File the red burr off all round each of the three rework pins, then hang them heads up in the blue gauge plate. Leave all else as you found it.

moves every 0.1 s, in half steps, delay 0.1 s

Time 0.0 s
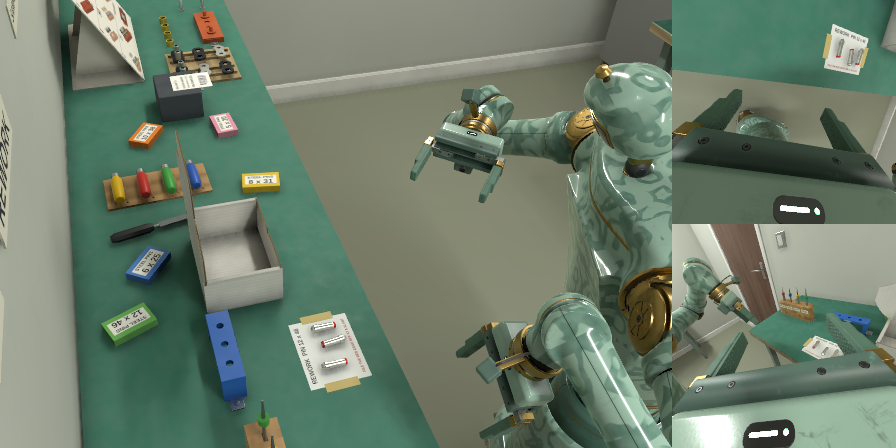C540 R553674480456514411410497544110e579716581 L557707401462590521480470593110e614694339

hold
R502496499 L502496499
R503488501e504490499 L502488499e506484498
R504478501e510480499 L503478501e510468499
R506466500501500502500e515470499 L504468501e514454497
R504460499e517462500 L504460501501500502500e518442498
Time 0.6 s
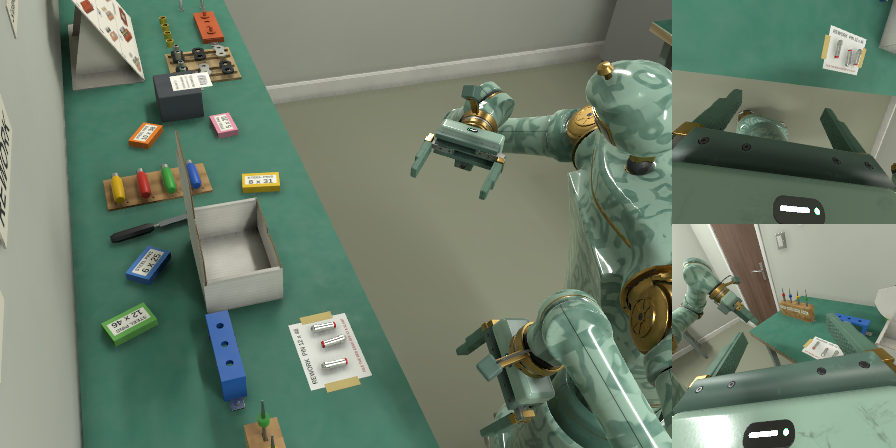C540 R553672480456514411410497544110e579713581 L557705401462590521480470593110e615691339

R502452499e517454500 L502452499e522426497
R503446501e515448499 L502444499e524408496
R503444501e512448498 L501444502e527398497
R500448500e512450498 L501448502e531394498
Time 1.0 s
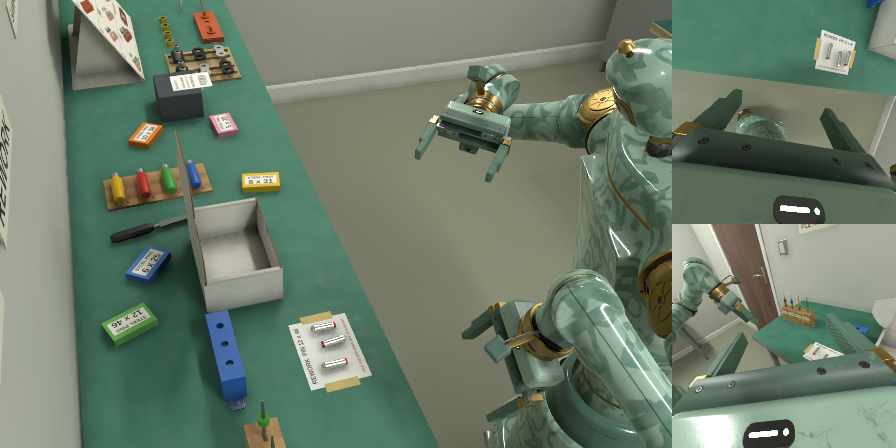C540 R554662480456514411410496544110e582704580 L557695401462590521480470593110e619675338

R500456500e517456500 L502456499e530406500
R502456499e517456500 L502454499e529402503
R502456499e517456500 L500456500e525408504
R503456501e517456500 L500456500e521412505
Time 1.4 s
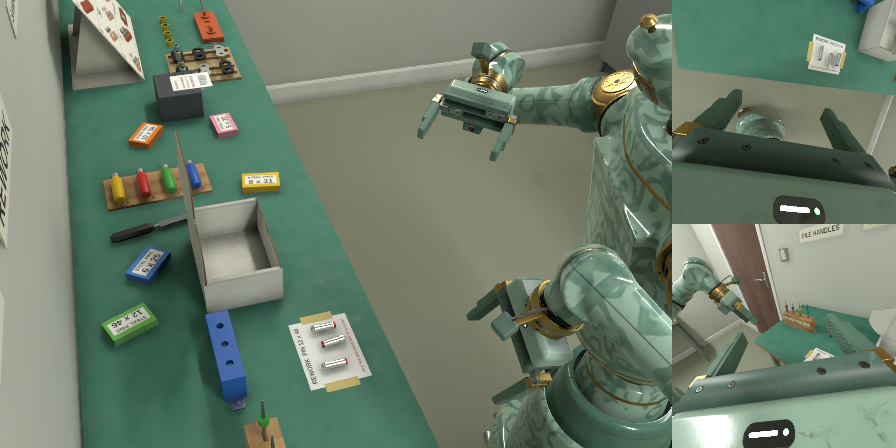C540 R554652480456514411410496544110e585694580 L558685401462590521480470593110e626654338

R501456502e515456501 L500456500e517422505
R500458500e515456499 L500456500e513428506
R500458500e513456500 L502456499e510430505
R500454500e512454498 L502454499e511432507
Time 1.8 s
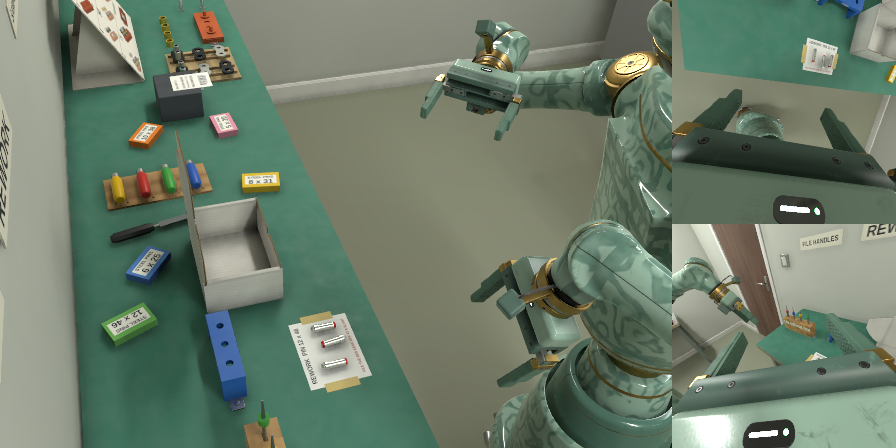C540 R554642480456514411410496544110e589684580 L557676401462590521480470593110e629636339

R500456500e513456500 L500456500e508434506
R500458500e513456500 L500456500e506436506
R500458500e513456500 L500458500e506438506
R500454500e510454499 L500454500e506436506
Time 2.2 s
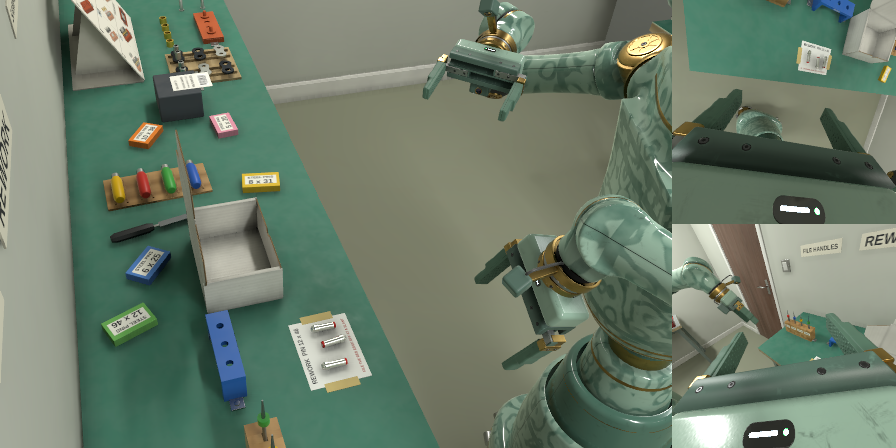C540 R554633480456514411410496544110e591674580 L557666401462590521480470593110e631622340

R500456500e511454500 L500456500e506438506
R500460500e511458500 L502460499e504442505
R501458502e511456500 L500458500e505440507
R500456500e508456499 L500456500e505440507
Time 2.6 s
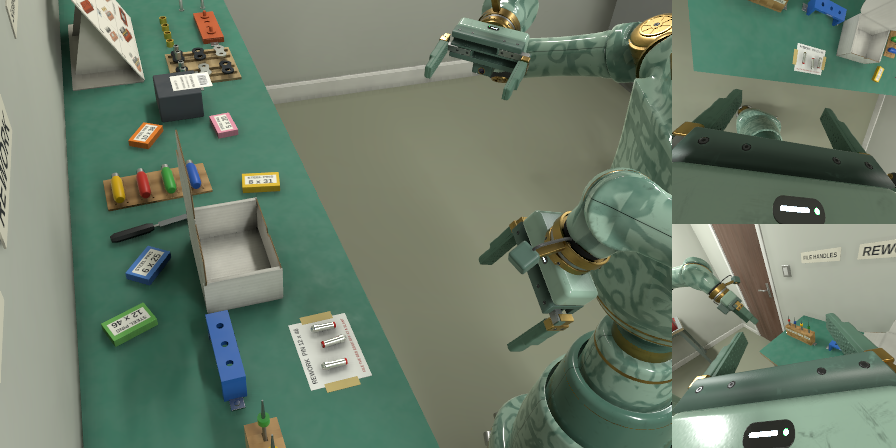C540 R553625480456514411410497544110e593665579 L557658401462590521480470593110e633609342

R500460500e508458499 L500458500e502444506
R500462500e511458500 L500460500e502444506
R500466500e513460502 L500466500e500444506
R500474500e511468502 L502474499499500498500e500452506
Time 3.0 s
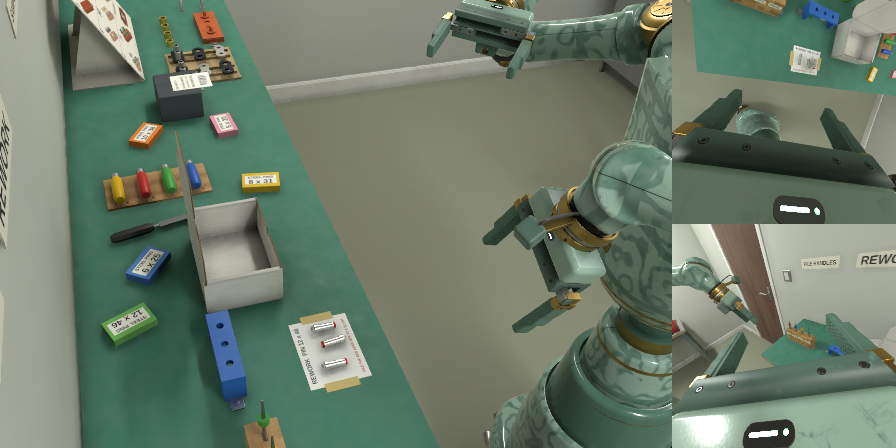C540 R553616480456514411410497544110e595656579 L557649401462590521480470593110e633597343

R498484501e507480502 L500484500e499466504
R498494501499500498500 Le499482504
hold
hold
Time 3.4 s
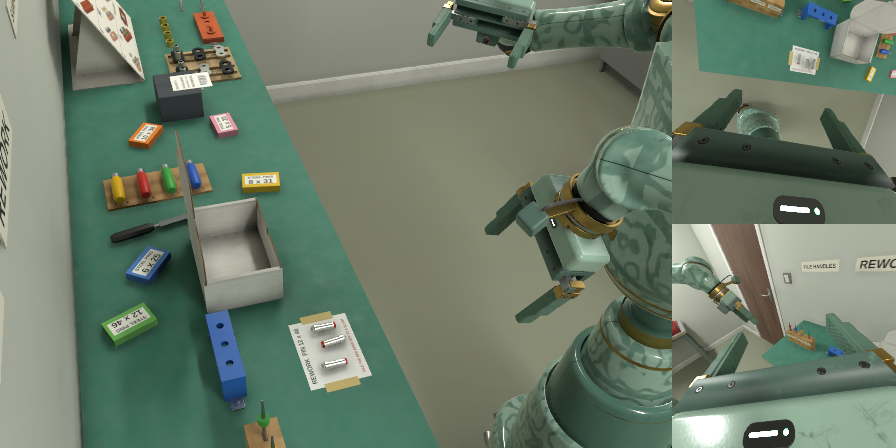C540 R553612480456514411410497544110e597651580 L557645401463590521480470593110e633589344

hold
hold
R496504508498502501497 L499498509505504502497
R493512515497502499493 L493498517511508507492
R490518520497502499500 L491500524513512508500
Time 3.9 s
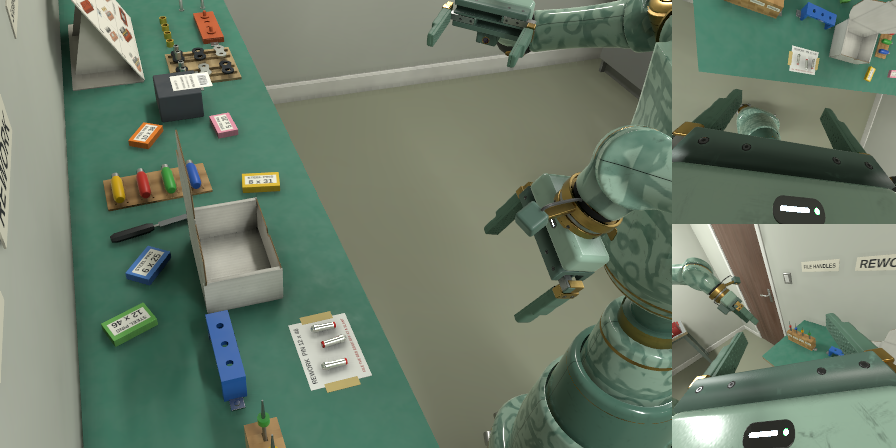C540 R552613481456514411410497544107e598652580 L557645402462590522481469593109e633590344

R491520522495502498495 L491498529516514509495
R490526525492504496500 L492498530520514510500
R491532529491504493495 L490496533525512510493
R495536534492504490500 L491494535527512512500
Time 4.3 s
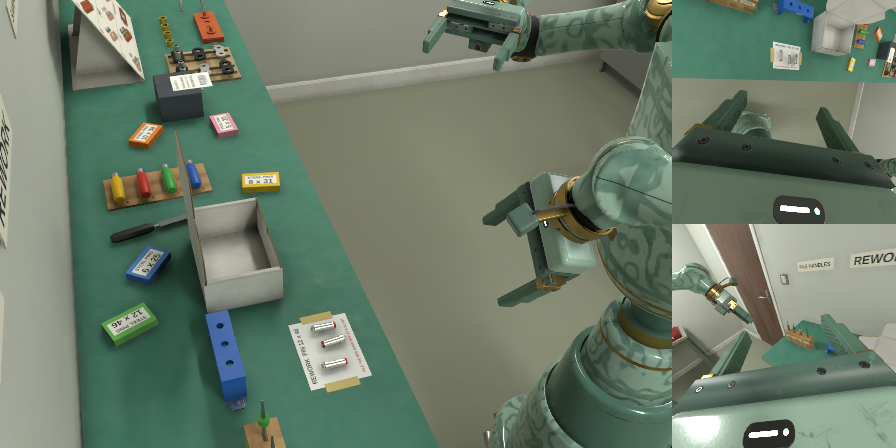C540 R550617485454512412411501546098e603656583 L555645408459584536492457590097e633596341

R497540539490504489493 L492490537532512512493
R500546542487502488500 L492484537537508510500
R503550545486502484493 L492480537544504510492
R508550548482502479500 L492474532549500506500
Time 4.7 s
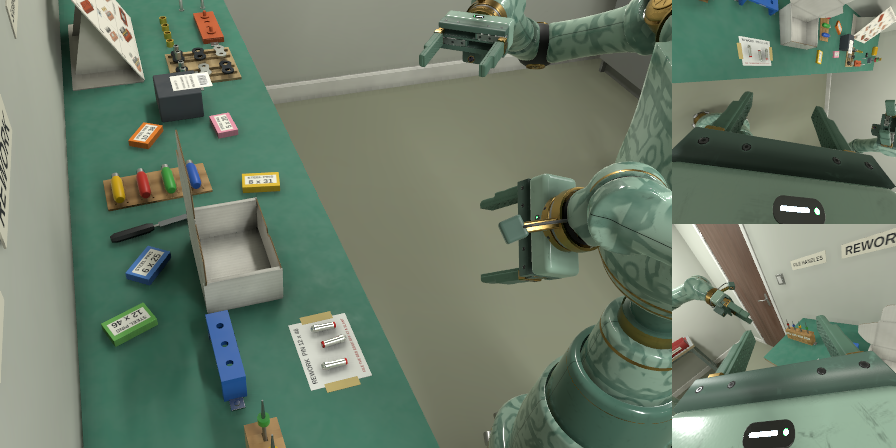C540 R550626493453509412413512547086e613662587 L553644415457570557503438578083e633608338

R513548550476500474493 L493470528556496502492
R517540555471502470500 L490466520558490497500
R514528559463506466493 L491466512561488492492
R507514569453512468500 L493472505562486485500
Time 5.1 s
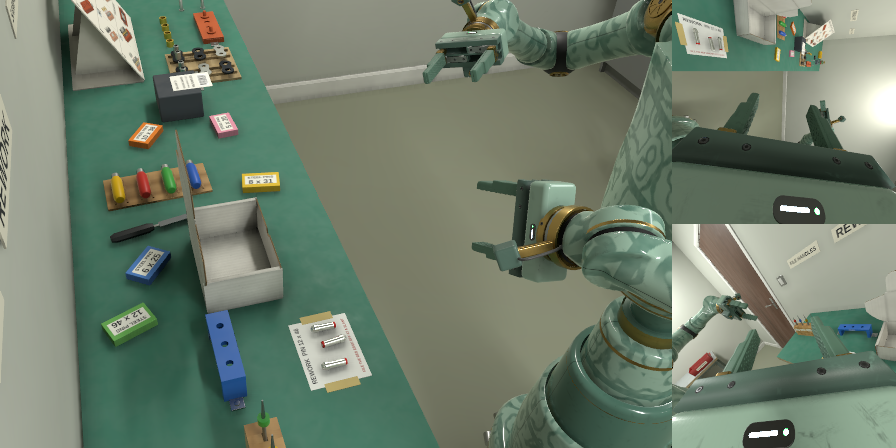C540 R552636504453502412417535544072e628669591 L551638421454543578502413549067e635622337

R498500579445518468493 L493482498564486478492
R491492594439524470500 L493498498567486468500
R488488606434528470493e577554452 L495512498570488459492
R490486622428530470500e573552447 L495522498573490453500
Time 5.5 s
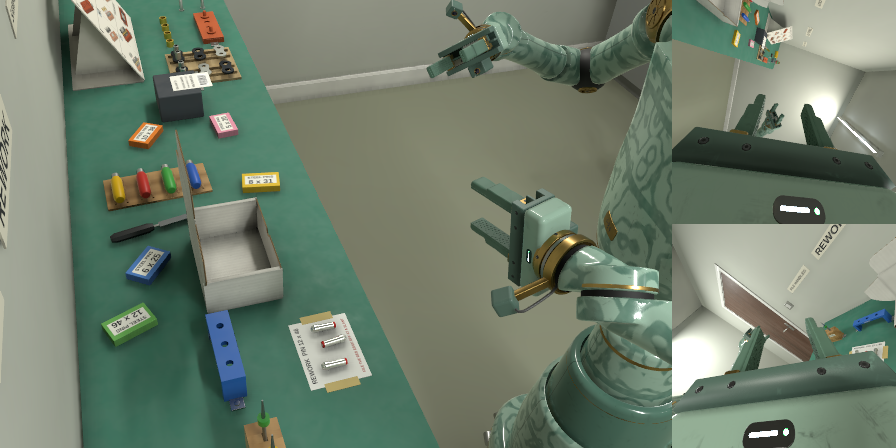C540 R552637520442482421434567534058e645678588 L549634421450512586484401504051e639640339

R492486634426530471494e566540454 L490528495572488452492
R491488643427532473500 L469528485569480455500
R493490651428534474495 L449528475566470458495
R498490658428534476500 L438536473563464457500
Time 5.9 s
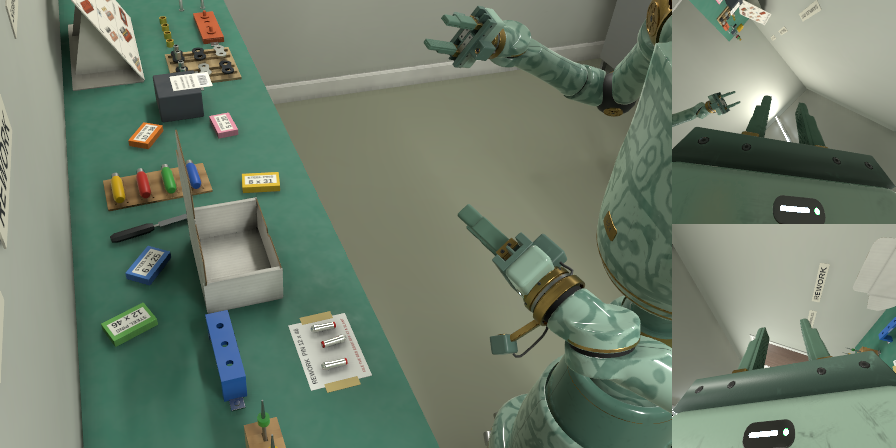C540 R550634547422464450455589505045e659685580 L546639420441486579455424453035e643659346

R500492657427534479500 L435548476559462452500
R502496658426536481500 L438566486556464447500
R505504659428538483500 L444580498550466444500
R507522661428540483500 L455592516545472440500
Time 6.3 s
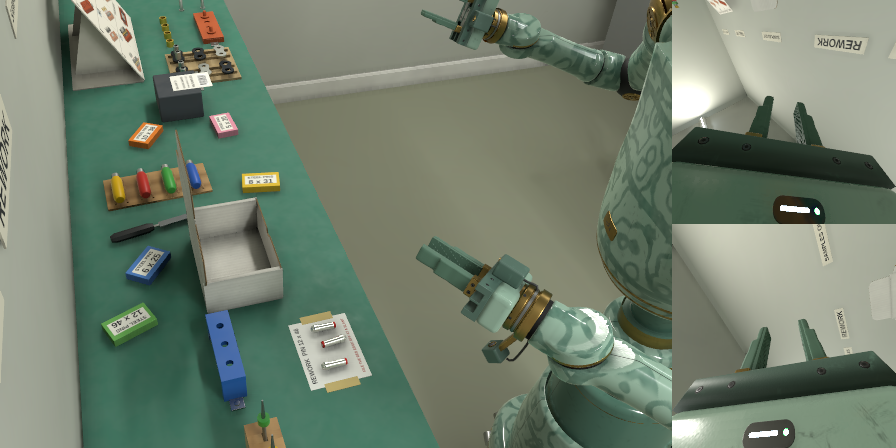C540 R550633579408462491467588467040e669676589 L532649415417482553453470417030e641669353

R510540662428546481500 L464600531539476436500
R517558659431550478500e509450533 L478602552532482434500
R530574653434552474500e505458526 L494598568526490434500
R547594640439556470500e502468518 L511592581518496437500
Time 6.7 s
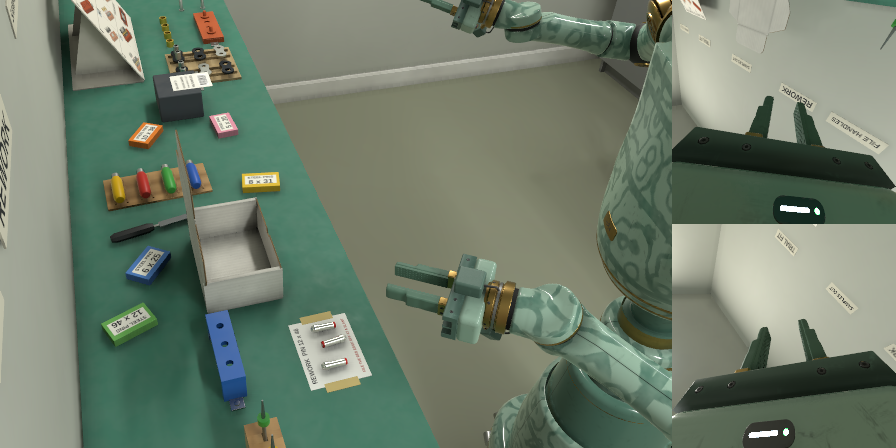C540 R552641612408482534463569437040e674663598 L524670421407509535466516407030e631672357

R560610623443556465500e500478513 L525584584511500439500
R573622601444554460500e499486509 L538574584502502440500
R585632579443552458500e498492505 L548568578497506442500
R589630549442546456500e495494504 L553560560489506449500
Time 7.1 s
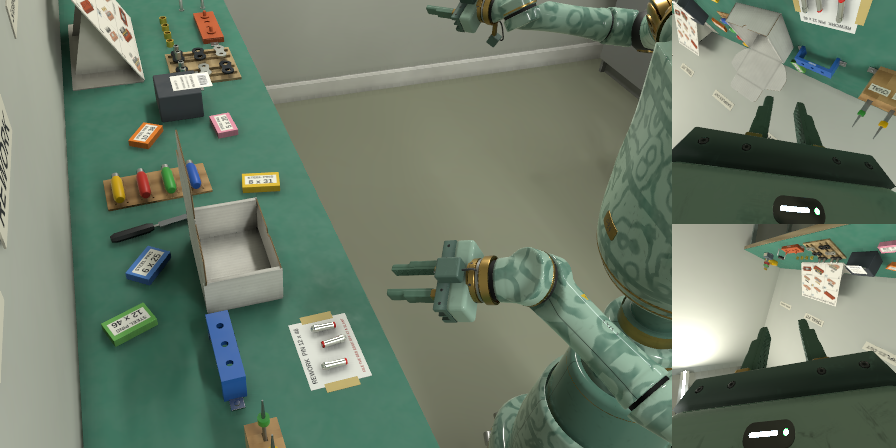C540 R563663638428524566452550429040e675658601 L528688438418545536481537409030e619675365

R589622524442540456500e491494505 L553552537482506455500
R582608499446534460500e490492508 L551546512475504460500
R572592481449528463500e487488511 L544540493473502465500
R558576467452522466500 L538532481474500473500
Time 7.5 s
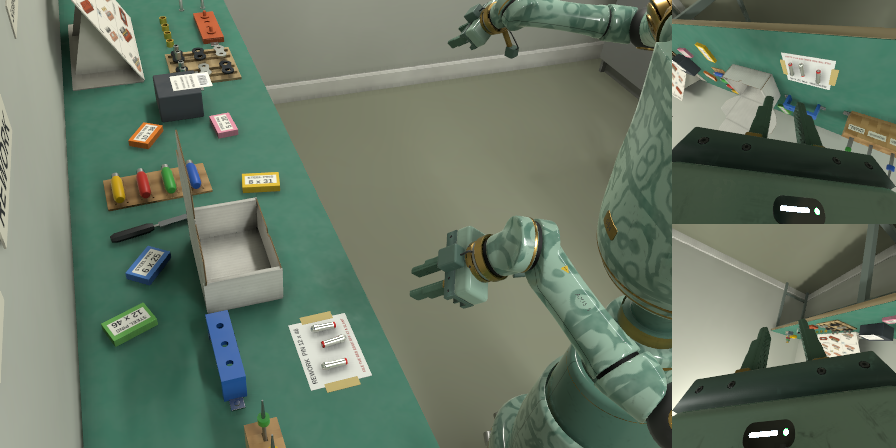C540 R581688645462567564444538426040e674657602 L539699447439573531489531406030e611676372

R547560458454516472500 L533524478478498478500
R536550451458510477500 L523516475480496484500
R526544447463506479500 L516512473481496488500
R516534448468504481500 L512512473482496491500
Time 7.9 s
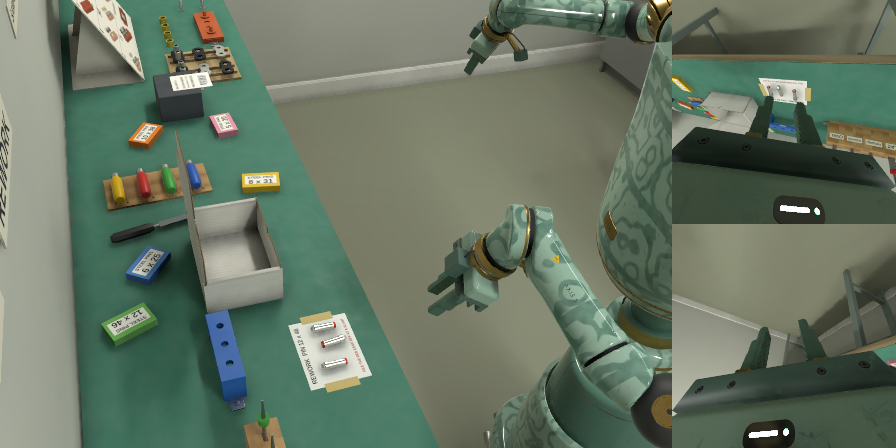C540 R592702637485590541442526423040e672654604 L546705443452586517494516402030e608676374

R511524452472502486500 L510512473485496495500
R502512457476500491500 L510514480488496496500
R493506462479500495500 L511512483492496494500
R484500465481500500500 L509510488494496496500
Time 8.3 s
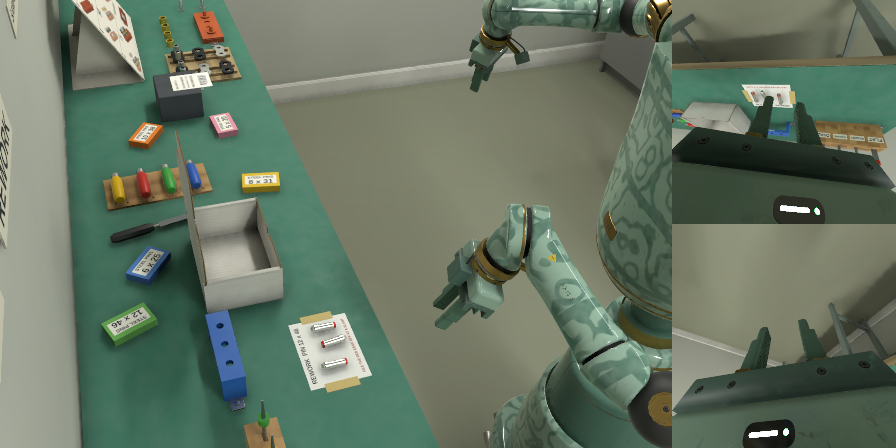C540 R594708627495597522443516419040e669651606 L548708438456590506498506400030e607675374

R482500468482502504500 L507508489497496497500
R488498479489502504500
hold
R500498500
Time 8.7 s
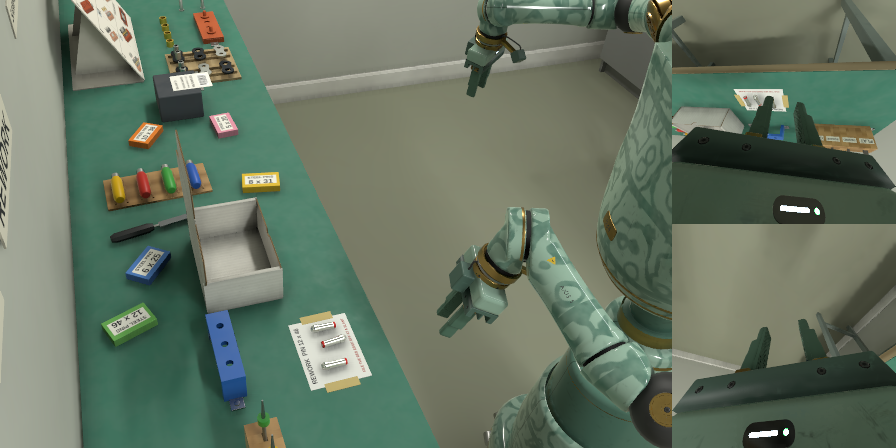C540 R591708621495599511442506419040e666650607 L550710436458591503500503400030e608675374

hold
hold
B501497504
B503492512
B506485521
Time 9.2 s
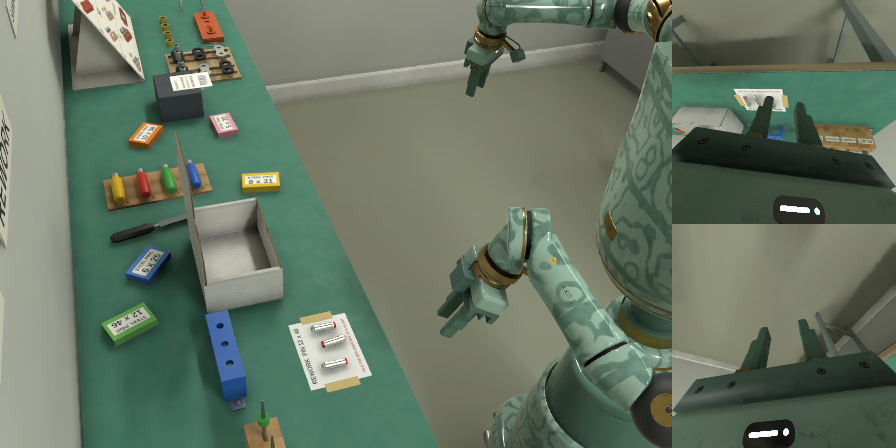C540 R590708621494599511443506418040e666650607 L550710436458591503501503400030e608675374

B509479530
B512473538
B515468546
B517463553
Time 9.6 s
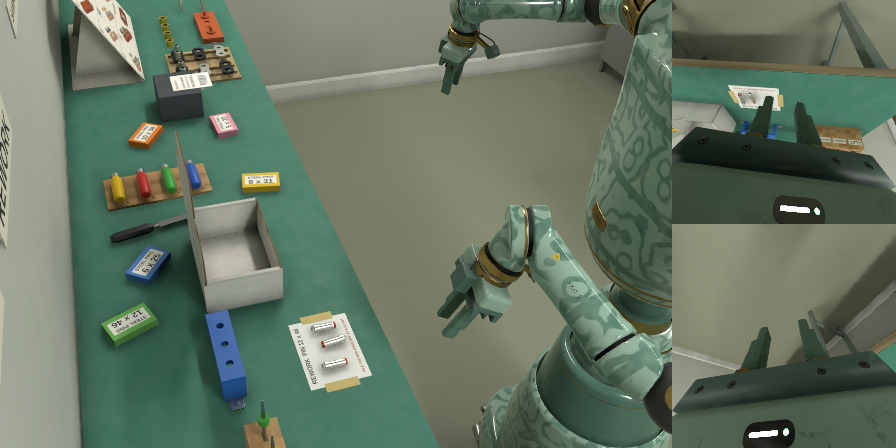C540 R573708623493599510451506413040e652650615 L550710436458591499510503401030e613675378

B519458560
B522454566
B524450572
B525447577
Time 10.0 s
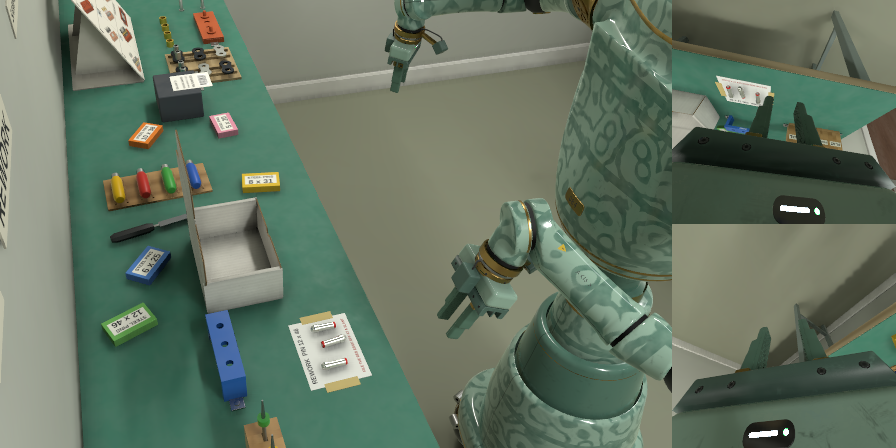C540 R540708623492599509467506406040e621650629 L551709435459591491528503404030e623675389

B526445580
B528443582
B529442584
B529441586
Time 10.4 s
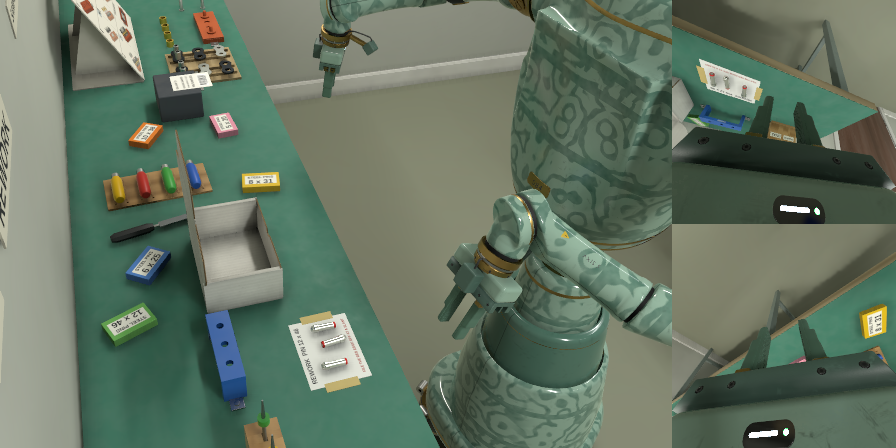C540 R497708614490599507490506401040e575650639 L552709434462591482550503413030e633675405

B529442585
B529442585
B528443582
B526445579
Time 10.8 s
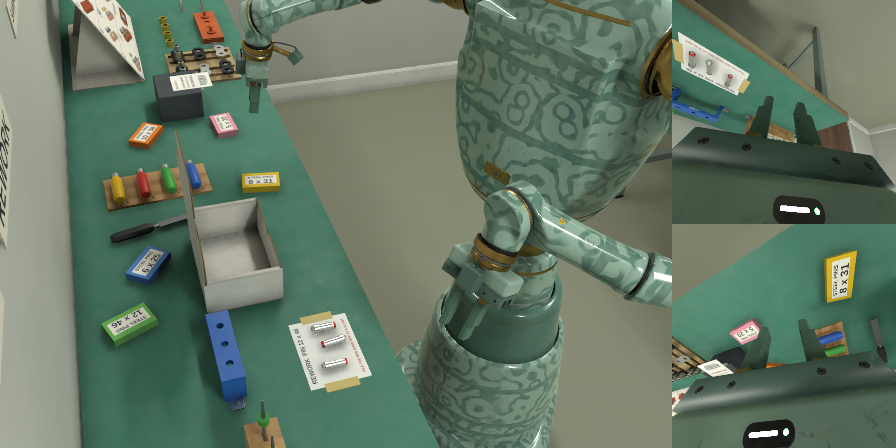C540 R455708594489599504515506401040e525650637 L554710433468591473570503428030e639675425

B525448575
B524451571
B522454566
B519459560
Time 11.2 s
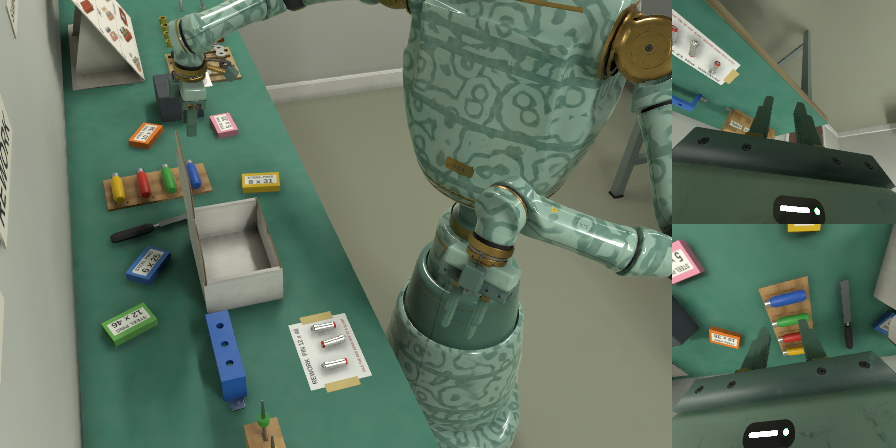C540 R424708569488599501536506407040e482650625 L555710432475591467583503445030e640675444

B516463553
B514468545
B512474538
B509480529
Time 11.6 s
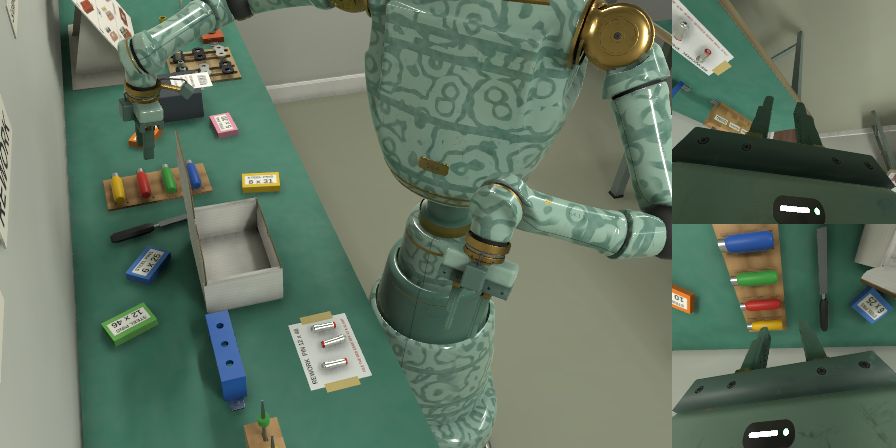C540 R407708548488599500549506413040e454650611 L556710432480591463591503458030e638675457

B506486520
B503492511
hold
hold
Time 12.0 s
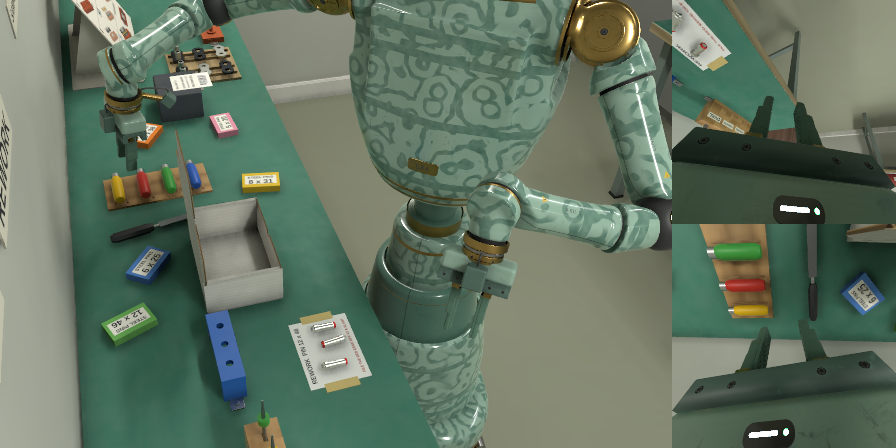C540 R401708540488599499554506416040e443650604 L557710432482591462593503463030e637675462

hold
hold
hold
R504530486505502485500
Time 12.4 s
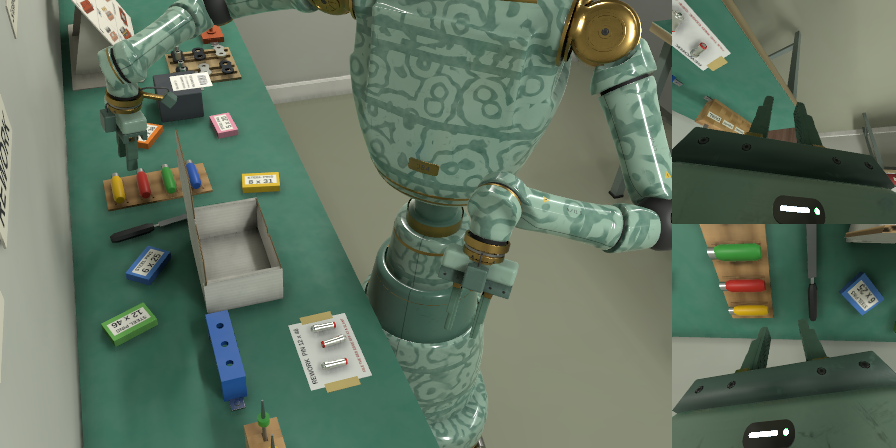C540 R401708540488599499554506416040e443650604 L557710432482591462593503463030e637675462

R507560477511506471500e464492438
R504574469513508466500e475528417
R509580459512506466500e494566403
R516580450511504471500e507576394
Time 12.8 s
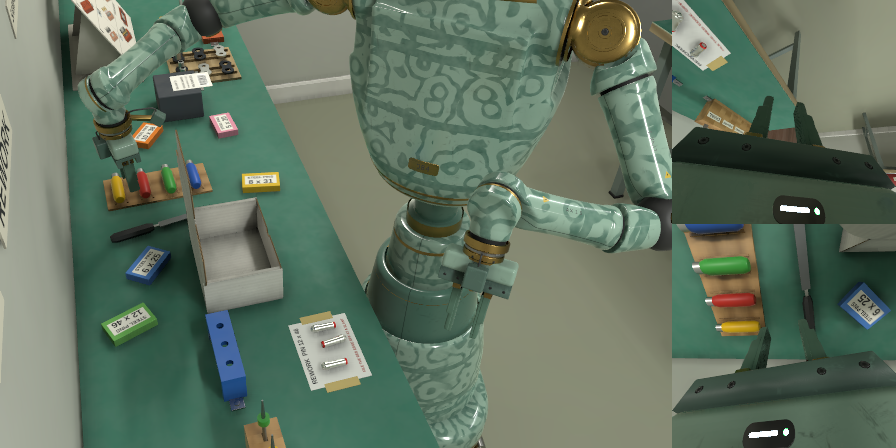C540 R402720535508599507550502414040e438651594 L557710432482591462593503463030e637675462

R520576447507502483500
R519564451
R513538470
hold
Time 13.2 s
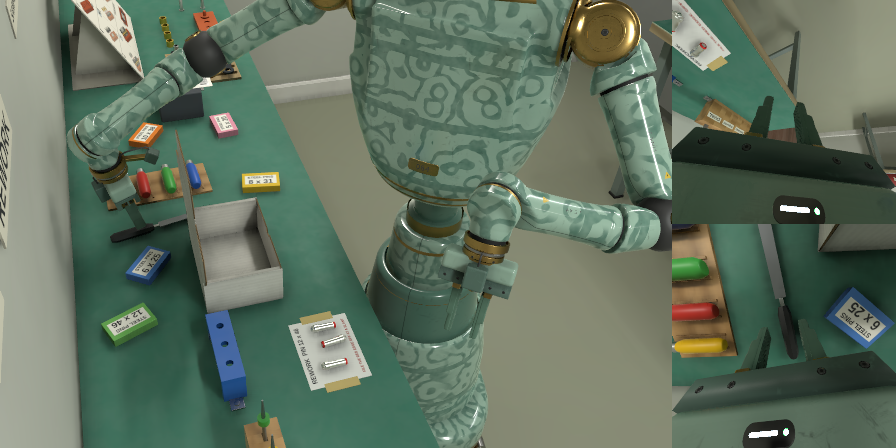C540 R405735525519598511549500413040e440665575 L557710432482591462593503463030e637675462

R500502500
hold
hold
R499510503500500500494
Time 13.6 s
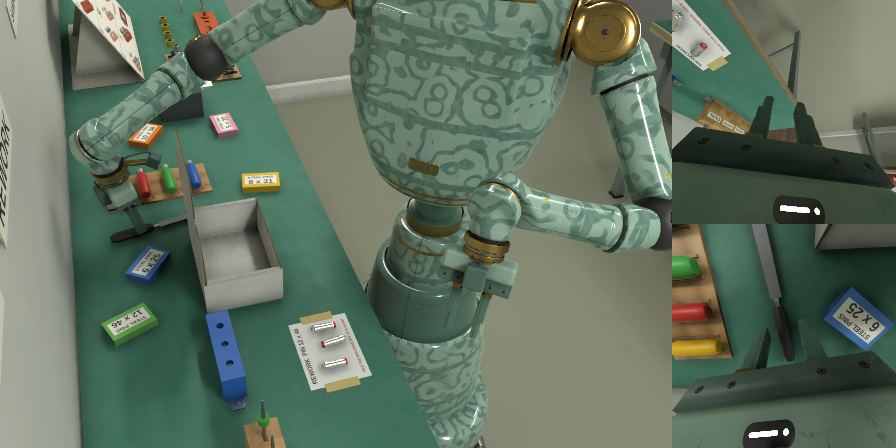C540 R405736525518598510549500413040e441666573 L557710432482591462593503463030e637675462

R497522503
R497526503
R498524501
R498520501
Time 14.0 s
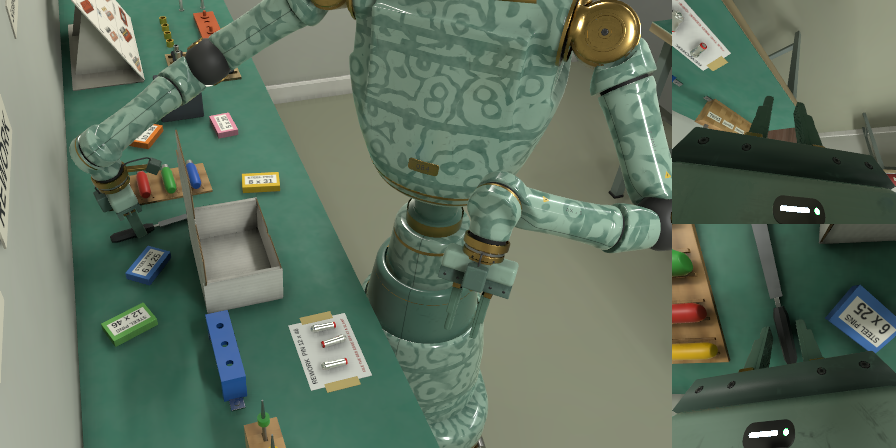C540 R405740525518598510549500413034e442667571 L557710432482591462593503463030e637675462

R500516500
hold
hold
R500500500500500500466
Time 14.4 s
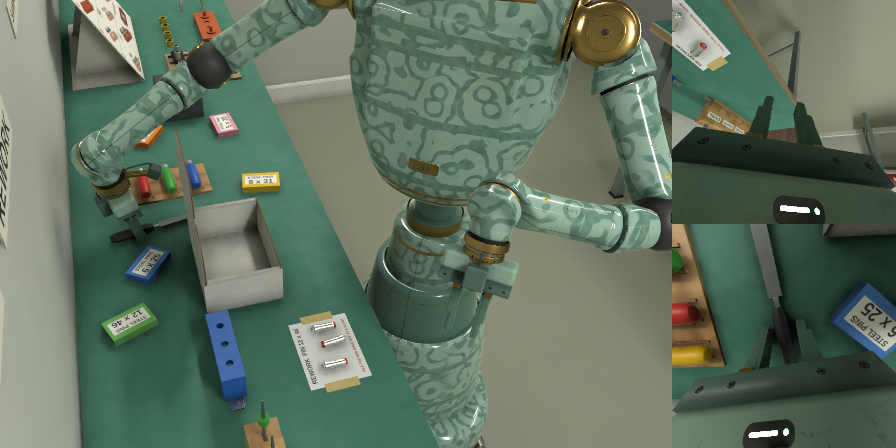C540 R405743525518598510549500413034e442669570 L557710432482591462593503463030e637675462

hold
R500500500
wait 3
R498478507
R496456514500498500500
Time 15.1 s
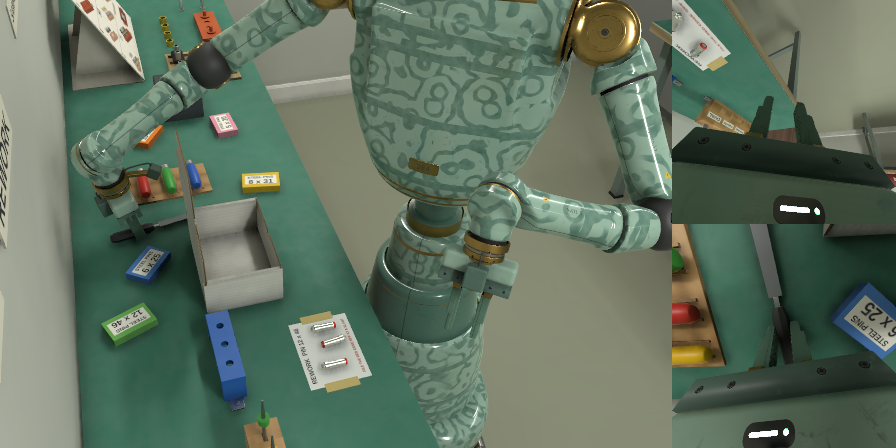C540 R404743525518598510549500413018e442669570 L557710432482591462593503463030e637675462

R494438525500488500500
R495434535500478500500
R493434547500466500500
R494442557499458498500
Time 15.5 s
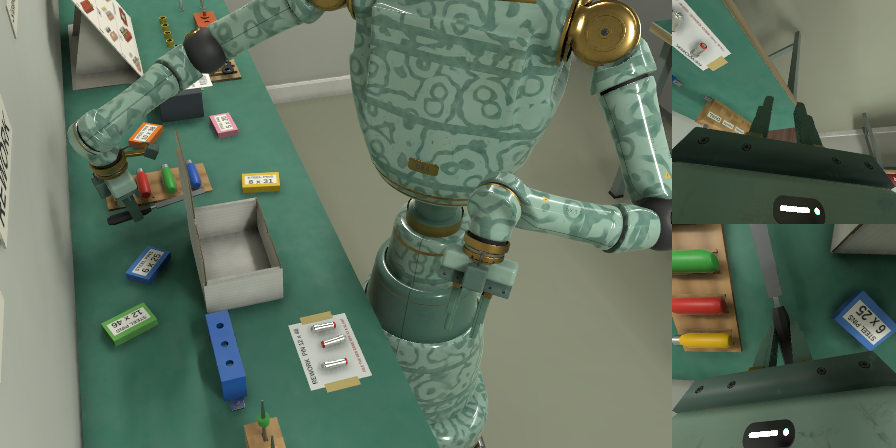C540 R404732530517598512556500417018e439663578 L557710432482591462593503463030e637675462

R495450565499454498500e492454562
R496458569500456500500
R498468560502462499500
R499476545502472499500
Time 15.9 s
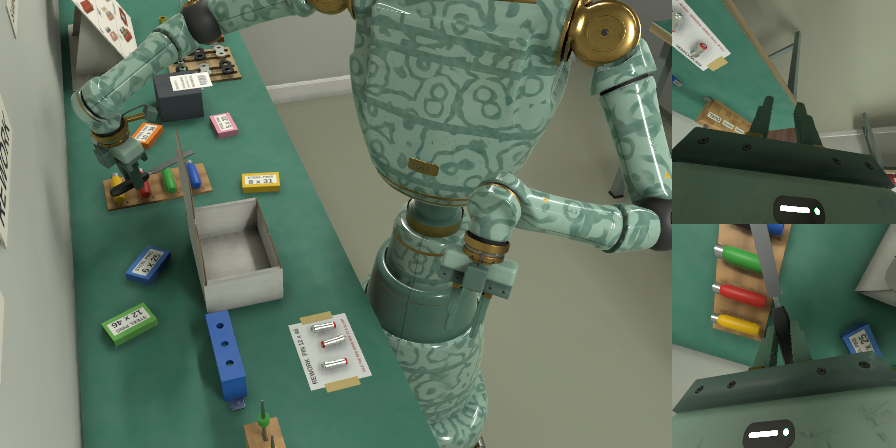C540 R403721543512598516579500439018e437653591 L557710432482591462593503463030e637676462

R500486525500484500500
hold
hold
hold
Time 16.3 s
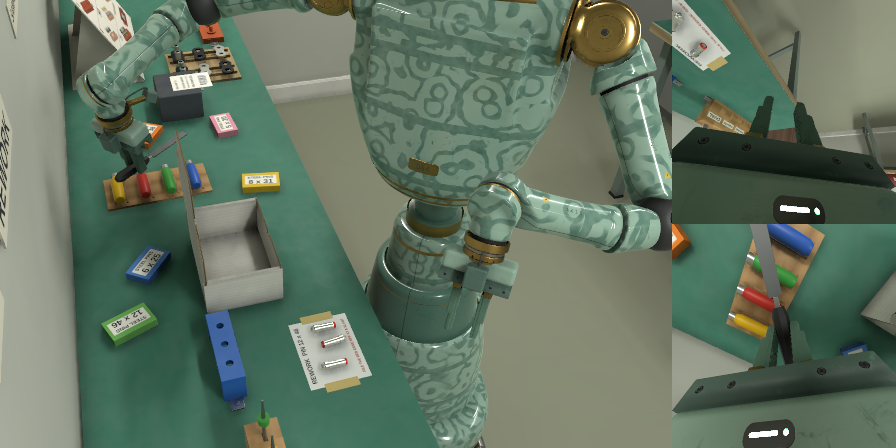C540 R403718549510598518587500450018e437647597 L557710432482591462593503463030e637676462

B500501497
B501504490
B502508479
B503512468
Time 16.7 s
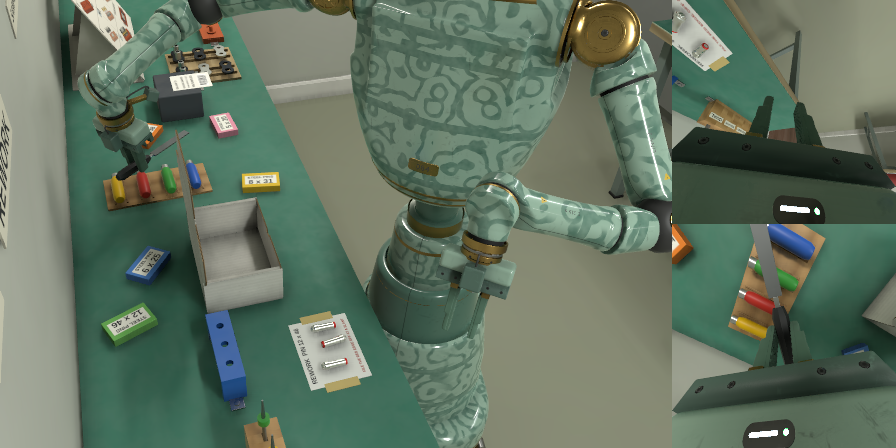C540 R403718551511598518586500448018e438647598 L555710432481591462592503461030e636676461

B504515457
B505519447
B506522438
B507525431
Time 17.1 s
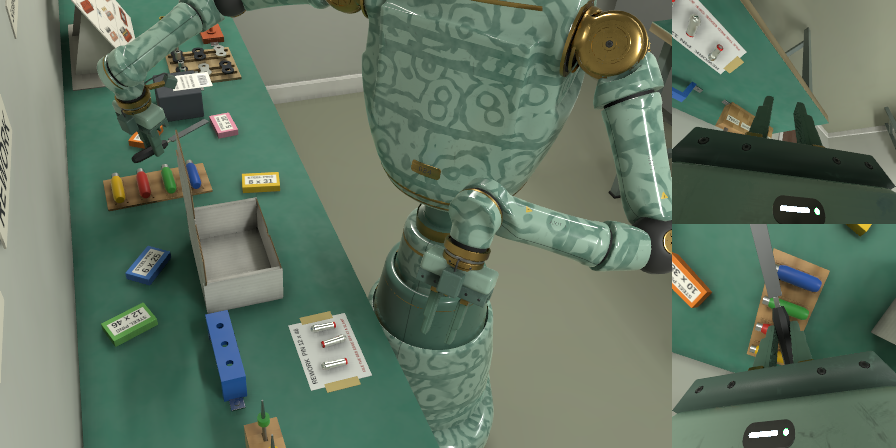C540 R410718568513598516578500437018e449647608 L545710429476591465586503449030e630676449

B508526426
B509528422
B509529419
B509529419
